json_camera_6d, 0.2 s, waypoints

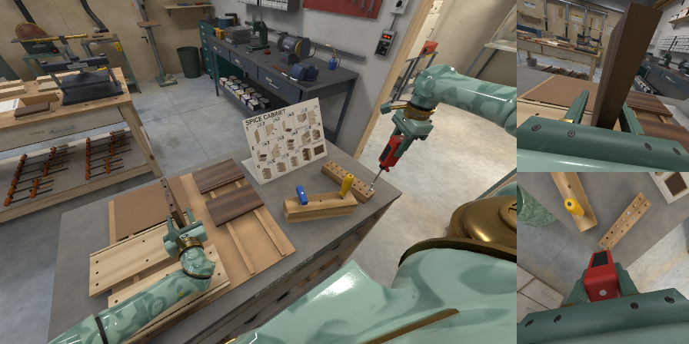R 450 -78 652, 1 70 71, 2 -71 70, 42. L -256 141 639, -50 -53 68, 87 -35 35, 50. Base. Head -30 45. Camera 1553, 0 -71 -71
{"right": {"position": [0.450, -0.078, 0.652], "rotation": [-1.000, -0.011, 0.023, 0.024, -0.714, 0.699], "gripper": 0.042}, "left": {"position": [-0.256, 0.141, 0.639], "rotation": [-0.051, -0.769, -0.637, 0.866, -0.351, 0.355], "gripper": 0.050}, "base": [0.000, 0.000, 0.000], "head": [-0.525, 0.786]}

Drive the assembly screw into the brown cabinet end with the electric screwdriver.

{"right": {"position": [0.450, -0.078, 0.651], "rotation": [-1.000, -0.011, 0.024, 0.025, -0.715, 0.699], "gripper": 0.032}, "left": {"position": [-0.256, 0.142, 0.639], "rotation": [-0.050, -0.770, -0.636, 0.867, -0.350, 0.356], "gripper": 0.050}, "base": [0.000, 0.000, 0.000], "head": [-0.522, 0.785]}
